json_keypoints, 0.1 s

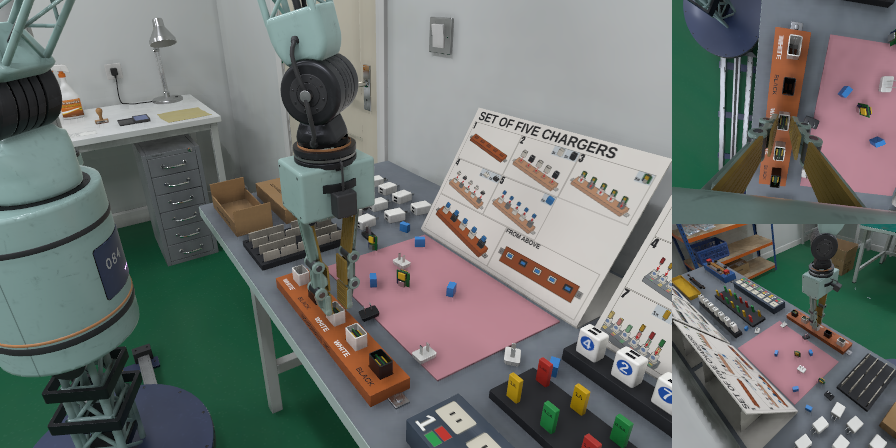R 586 -231 67, 0 0 -100, 91 42 0, 24. Base. Camera 573 -895 536, 3 89 -45, 100 -6 -5
{"arm": {"points": [585.8, -231.2, 186.6, 566.2, -240.4, 66.5, 606.1, -222.0, 66.7]}, "base": [0.0, 0.0, 0.000]}

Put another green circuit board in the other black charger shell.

{"arm": {"points": [596.1, -223.2, 198.6, 575.1, -234.0, 78.5, 617.8, -212.4, 78.7]}}
